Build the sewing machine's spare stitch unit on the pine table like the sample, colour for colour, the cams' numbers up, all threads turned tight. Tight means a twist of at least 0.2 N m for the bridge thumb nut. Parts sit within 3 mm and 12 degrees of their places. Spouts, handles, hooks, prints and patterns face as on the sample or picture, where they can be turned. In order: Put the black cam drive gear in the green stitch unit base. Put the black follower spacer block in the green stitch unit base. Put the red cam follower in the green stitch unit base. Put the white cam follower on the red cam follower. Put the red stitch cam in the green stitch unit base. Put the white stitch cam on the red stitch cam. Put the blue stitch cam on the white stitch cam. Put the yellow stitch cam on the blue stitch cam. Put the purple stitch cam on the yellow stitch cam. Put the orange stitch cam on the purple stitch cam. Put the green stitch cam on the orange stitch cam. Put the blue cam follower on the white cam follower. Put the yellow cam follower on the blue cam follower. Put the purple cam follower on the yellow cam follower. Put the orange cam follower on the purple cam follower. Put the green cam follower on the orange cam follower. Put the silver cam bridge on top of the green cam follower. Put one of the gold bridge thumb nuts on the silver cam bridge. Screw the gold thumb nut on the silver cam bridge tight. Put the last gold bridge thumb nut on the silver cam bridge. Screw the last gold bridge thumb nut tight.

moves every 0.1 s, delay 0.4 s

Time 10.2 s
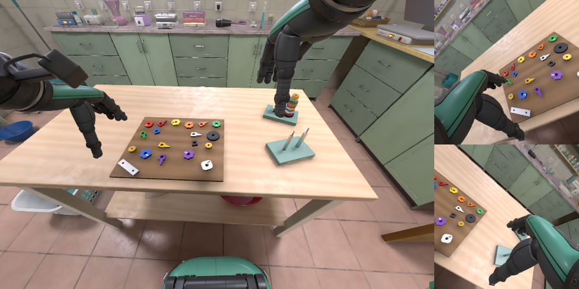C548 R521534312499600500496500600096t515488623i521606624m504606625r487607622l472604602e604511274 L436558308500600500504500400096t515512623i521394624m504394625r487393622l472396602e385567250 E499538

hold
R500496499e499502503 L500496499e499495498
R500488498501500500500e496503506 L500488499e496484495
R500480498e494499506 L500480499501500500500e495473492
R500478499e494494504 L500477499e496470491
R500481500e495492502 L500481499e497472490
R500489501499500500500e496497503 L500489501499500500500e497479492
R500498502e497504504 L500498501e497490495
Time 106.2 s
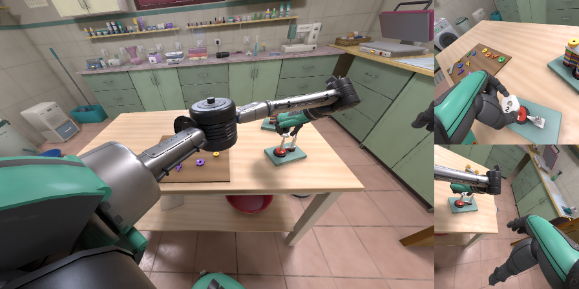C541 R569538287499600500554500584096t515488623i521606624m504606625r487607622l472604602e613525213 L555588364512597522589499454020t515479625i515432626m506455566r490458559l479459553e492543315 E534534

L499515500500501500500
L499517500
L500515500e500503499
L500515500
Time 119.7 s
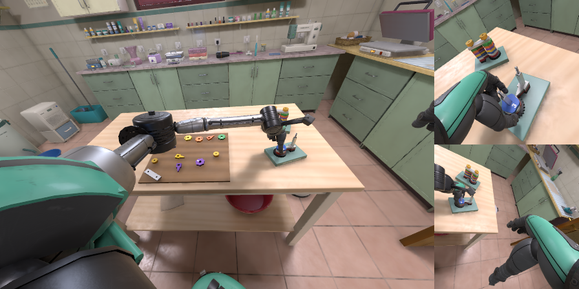C541 R569538287499600500554500584096t515488623i521606624m504606625r487607622l472604602e613525213 L556607365525597492468500405030t515485624i515422626m506457574r490460566l478460559e452554326 E534534

L473473510499504500500
L458486516500506500500
L447501519500507500500e453494495
L441509521500507500500
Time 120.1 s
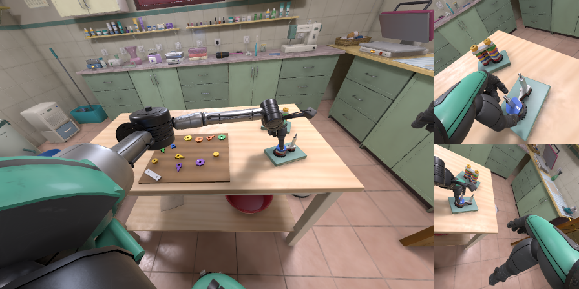C541 R569538287499600500554500584096t515488623i521606624m504606625r487607622l472604602e613525213 L555599365525597492467500405030t515485624i515422626m506457574r490460566l478460559e452551327 E534534

L441509521500507500500
L442509521500508500500
L443509521499508500500
L442509521499507501500
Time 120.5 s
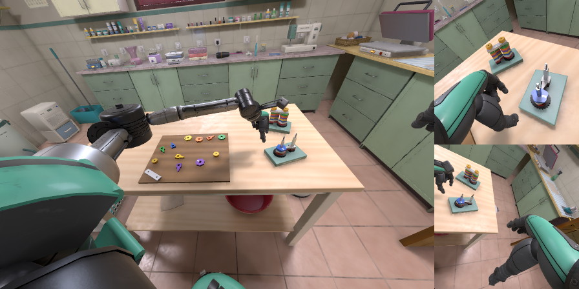C541 R569538287499600500554500584096t515488623i521606624m504606625r487607622l472604602e613525213 L536596372524597490459500409030t515485624i515422626m506457574r490460566l478460559e436547326 E534534

L442509521500507500500
L442509522500508500500
L442509521500508500500
L442509521500508500500
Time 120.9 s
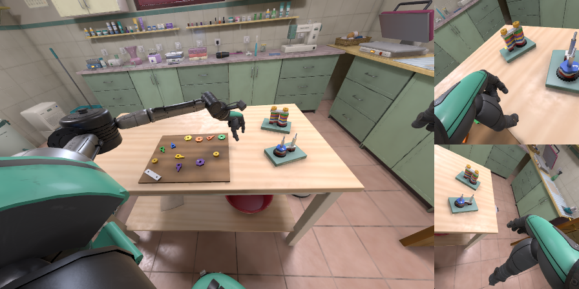C541 R569538287499600500554500584096t515488623i521606624m504606625r487607622l472604602e613525213 L511600381522597487449500414030t515485624i515422626m506457574r490460566l478460559e418546320 E534534

L442509521500508500500
L443509521500508501500e497499498
L443509521500507501500
L445508520500507500500
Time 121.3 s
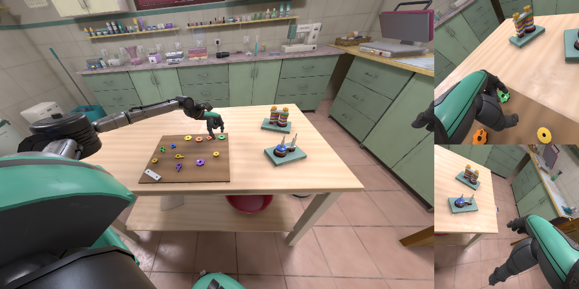C541 R569538287499600500554500584096t515488623i521606624m504606625r487607622l472604602e613525213 L486604389521596484440500420030t515485624i515422626m506457574r490460566l478460559e408545314 E534534

L448508518500507500500
L457507516501506500500
L467506512501505500500
L481503507
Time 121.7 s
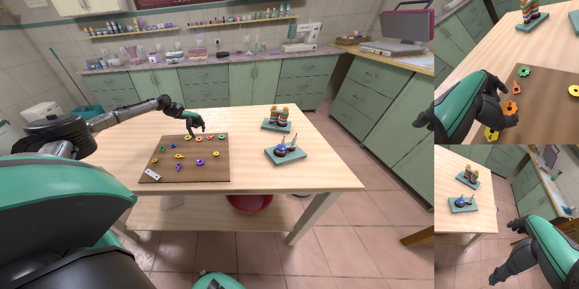C541 R569537287499600500554500584096t515488623i521606624m504606625r487607622l472604602e613525213 L461607398519596482432500427030t515485624i515422626m506457574r490460566l478460559e406545313 E534534

hold
hold
L500500499500500501500
L501501500
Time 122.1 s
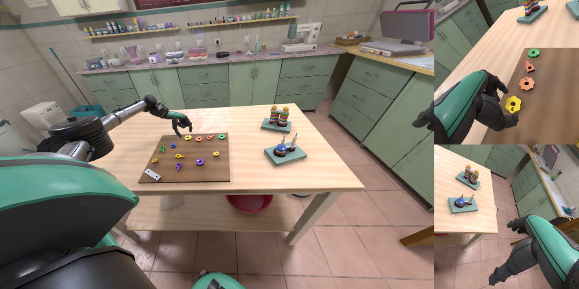C541 R569537287499600500554500584096t515488623i521606624m504606625r487607622l472604602e613525213 L444610403519596481426501433030t515485624i515422626m506457574r490460566l478460559e413549316 E534534

L505506500
L510511500
L509515500
L504514500
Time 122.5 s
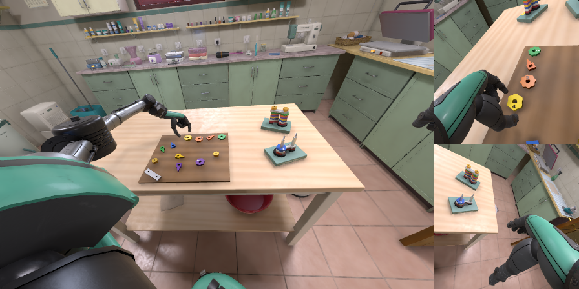C541 R569537287499600500554500584096t515488623i521606624m504606625r487607622l472604602e613525213 L443610403518597481426500433030t515485624i515422626m506457574r490460566l478460559e414549317 E534534

L501510500
L500506500
L500502500
hold
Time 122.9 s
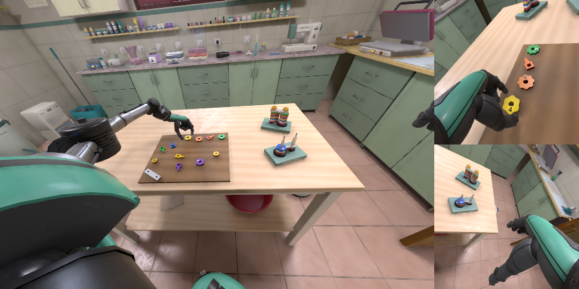C541 R569537287499600500554500584096t515488623i521606624m504606625r487607622l472604602e613525213 L446615404518597481426500433030t515485624i515422626m506457574r490460566l478460559e416551318 E534534

L500501500t500497500i500503500
Lt500495500i500505500
hold
Lt500495500i500506500
Lt499496500i500506500
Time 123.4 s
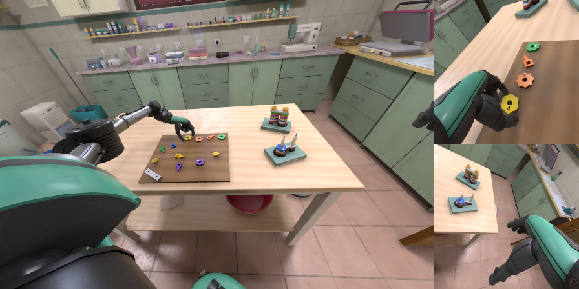C541 R569537287499600500554500584096t515488623i521606624m504606625r487607622l472604602e613525213 L446617404518597481426500433030t515485624i515422626m506457574r490460566l478460559e417553318 E534534

Lt499496500i500506500
Lt499495500i500506500
Li500506500
Lt500497499i500504499
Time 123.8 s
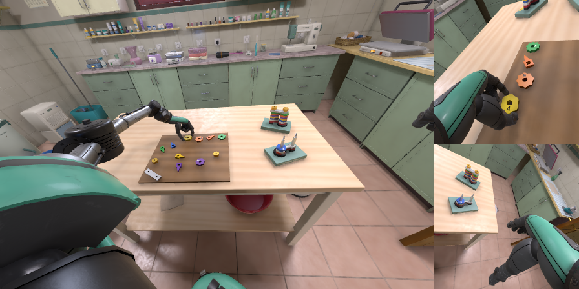C541 R569537287499600500554500584096t515488623i521606624m504606625r487607622l472604602e613525213 L446617404518597481426500433024t516481625i515427626m506457574r490460566l478460559e417553318 E534534

Lt500493499i501508498m500500498r500500498l501500499
Lm500500497r500500497l501500497
Lt500492499i501508498m500500497
Lm500500497r500500497
Lm500500497r500500497l500500498
hold
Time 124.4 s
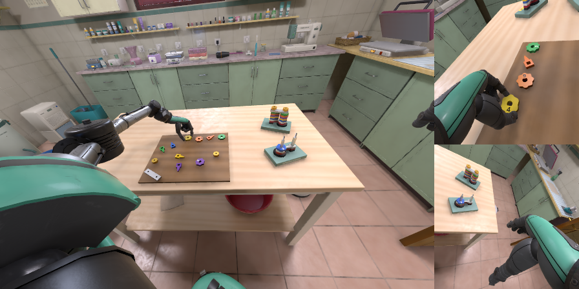C541 R569537287499600500554500584096t515488623i521606624m504606625r487607622l472604602e613525213 L446617404518597481426500433020t515480625i515432626m506457573r490460565l479460559e417553318 E534534

L500499500m500500497r500499498l500500498
L502488499500499500500
L506477498500497500500t500493499i500506499m500499498r499499499l500499498
L519476492500491500500t500494499i500505499r499499499l500499499
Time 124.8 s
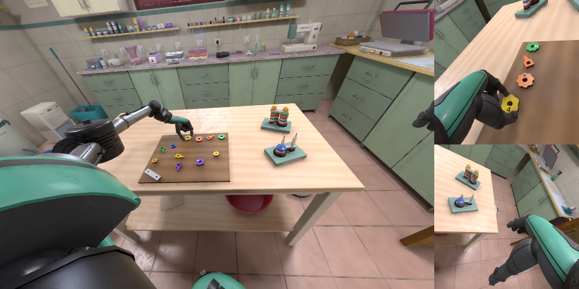C541 R569537287499600500554500584096t515488623i521606624m504606625r487607622l472604602e613525213 L446617404517597481426500433020t515479625i515432625m507456569r491460561l479460555e417553318 E534534

L533482486500485500500m500500501r500499500l500499500e470481483
L543486482500481500500t501494499l500500501
L549486480500479499500r500500501
L553486479500478499500
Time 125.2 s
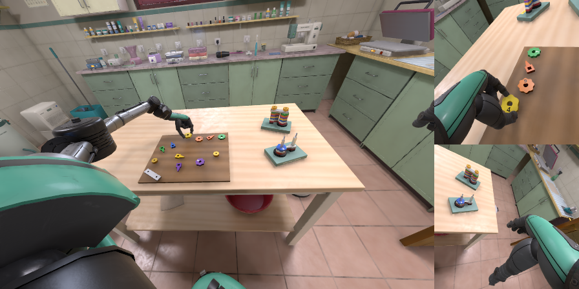C541 R569537287499600500554500584096t515488623i521606624m504606625r487607622l472604602e613525213 L448611403518597481428500430020t515479625i515432626m507456566r490459559l479460553e414550316 E534534

L553486479500478499500i501507499
L553486479500477499500t500493499i501508499r500500499
L554486479499476500500i501508498m500500499l501500499
L554486480500475500500t500492498r500499499
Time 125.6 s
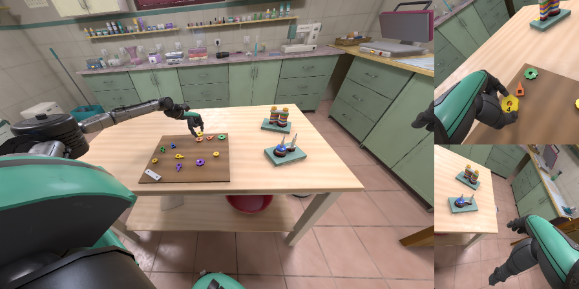C541 R569538287499600500554500584096t515488623i521606624m504606625r487607622l472604602e613525213 L467606396522597487451500413020t515479625i515432626m507456567r490459560l478459554e404544311 E534534

L554485480501475500500r500499499e533505521
L555486479500476500500t500492499m500499499e541505523
L555485479500476500500e550506523
L554487479500475500500e558506521
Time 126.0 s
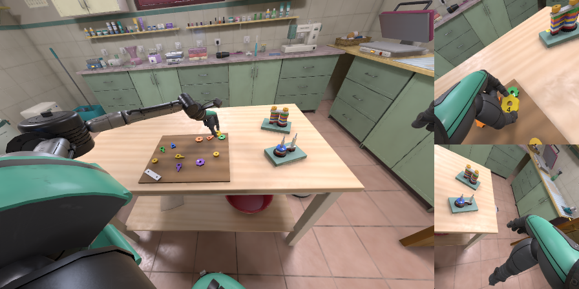C541 R569538287499600500554500584096t515488623i521606624m504606625r487607622l472604602e613525213 L490600388525597495483499402020t515479625i515432626m507456567r490459559l479460554e406543312 E534534

L554486480500475500500e565504517
L555486479500476500500e571502512
L555485478500476500500e575499505
L554488479500477500500e576498497
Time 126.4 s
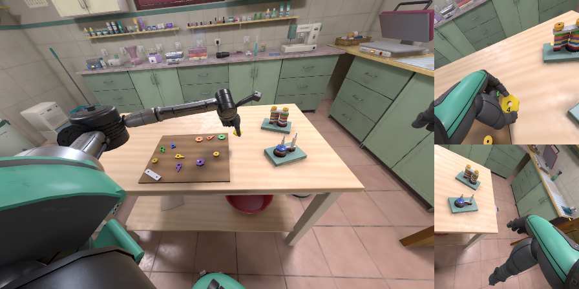C541 R569538287499600500554500584096t515488623i521606624m504606625r487607622l472604602e613525213 L514594380525597505519500402020t515479625i515432625m507455566r490458559l479459553e422546322 E534534

L552489480500478500500e575495489
L544494482500481500500
L534503485500485500500
L521507490500491500500
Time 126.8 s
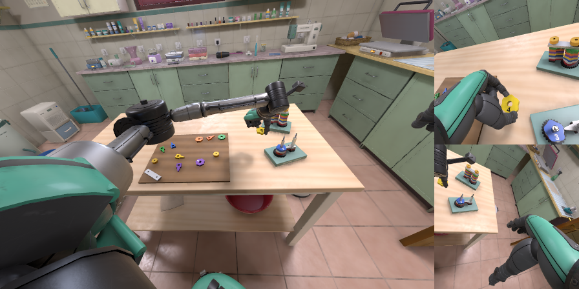C541 R569538287499600500554500584096t515488623i521606624m504606625r487607622l472604602e613525213 L537588371522597513552500415020t515479625i515432625m507455565r490458559l479459553e452547327 E534534

L509505496
Lt500493499i501506499
Lt500494499i501505499m500501501
L500500500500500500500r500500501l500500501
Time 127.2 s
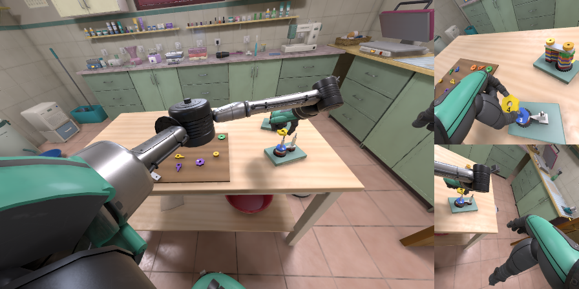C541 R569538287499600500554500584096t515488623i521606624m504606625r487607622l472604602e613525213 L554587365518597518572499431020t515479625i515432625m507455565r490458559l479459553e479545322 E534534

Lm500501502
L500499499r500501501
L500501500
L500504500
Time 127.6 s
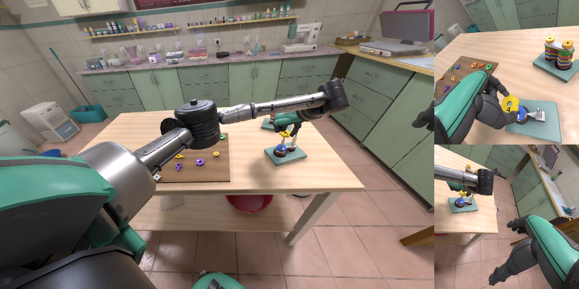C541 R569537287499600500554500584096t515488623i521606624m504606625r487607622l472604602e613525213 L555588365518597518573499432020t515479625i515432625m507456566r490458559l479459553e483546320 E534534

L500509500500499500500
L500515500
L500517500
L500514500
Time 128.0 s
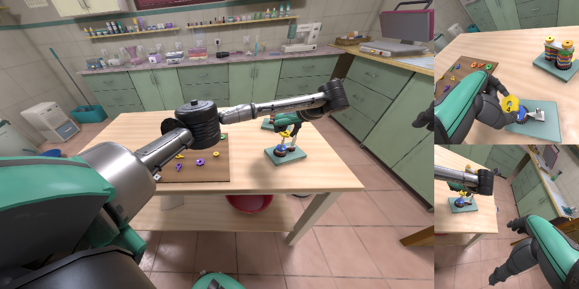C541 R569538287499600500554500584096t515488623i521606624m504606625r487607622l472604602e613525213 L556588365518597518573500432020t515479625i515432625m507457567r490459560l479459554e483546320 E534534

L500513500
L499514499
L500516499
L500517500
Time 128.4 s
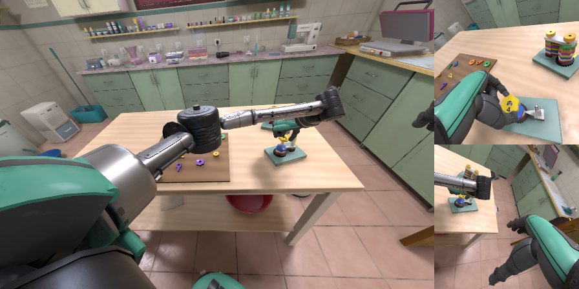C541 R569538287499600500554500584096t515488623i521606624m504606625r487607622l472604602e613525213 L556594365517597518574500433020t515479625i515432625m507457567r490459560l479459554e483549319 E534534

L500514500
L500508500
L500504499t500497500i500503500
Lt501500500i500501500
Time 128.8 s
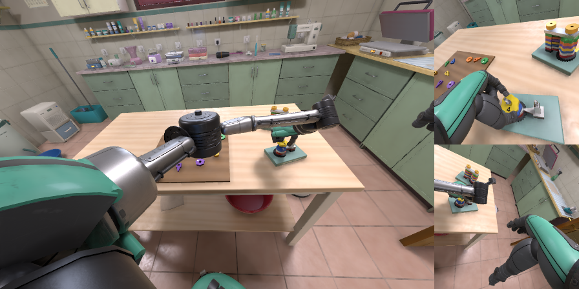C541 R569537287499600500554500584096t515488623i521606624m504606625r487607622l472604602e613525213 L556601365517597518574500433020t515479625i515432625m507457567r490459560l479459554e484552319 E534534

Lt500501500i500499500
Lt500502500i500499500
Lt500502500i500498500
Lt500503500i500497500
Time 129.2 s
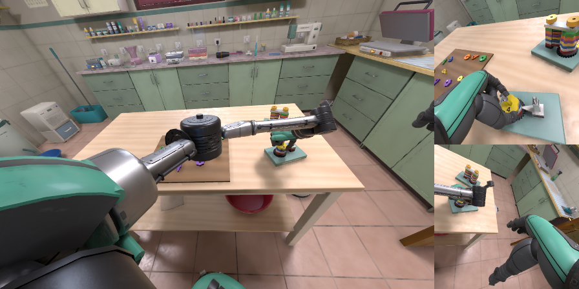C541 R569537287499600500554500584096t515488623i521606624m504606625r487607622l472604602e613525213 L556605365517597518574500433020t515479625i515431626m507457567r490459560l479459554e484554318 E534534

Lt500504500i500493500m500500503r500500502l500500502
Lt500502500m500500504r500501503
Li500497500m500500505r500502503l500500503
Lr500501503
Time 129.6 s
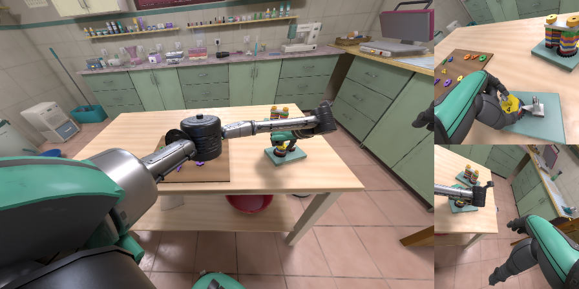C541 R569538287499600500554500584096t515488623i521606624m504606625r487607622l472604602e613525213 L556605364517597518574500433023t515481625i515429626m507457568r490459560l479459554e484554318 E534534

Lm500500502l500500502
Lr500500502
Lm500500501r500500502
Ll501501502
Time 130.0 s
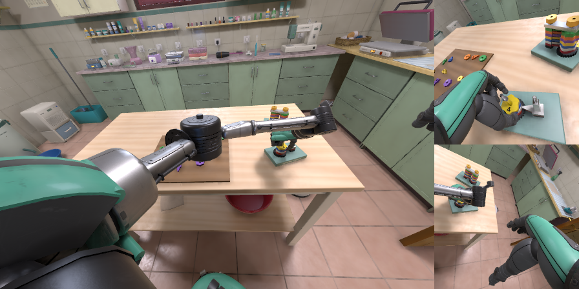C541 R569538287499600500554500584096t515488623i521606624m504606625r487607622l472604602e613525213 L556604364517597518574500433029t515484625i515423626m507457572r490460563l478460557e484554318 E534534

Lr500499501
L500492500l500501501
L500478500e498487504
L494466500500505500500t500502500i500497500
L484462500500513500500
L473472501500520500500
